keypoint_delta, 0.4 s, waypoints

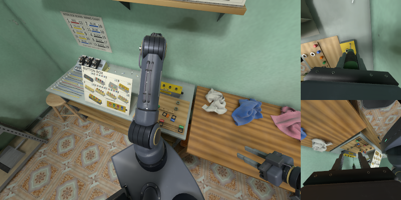R 414 525 80, -35 71 61, -86 0 -50, 45. L 42 566 701, 3 100 1, 61 -2 79, 29. Base. Head 60 55. Camera 1558, 0 82 57, 100 0 0

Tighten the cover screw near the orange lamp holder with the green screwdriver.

R500500500499499500500499500 L502502498462501485530499523 B500500500
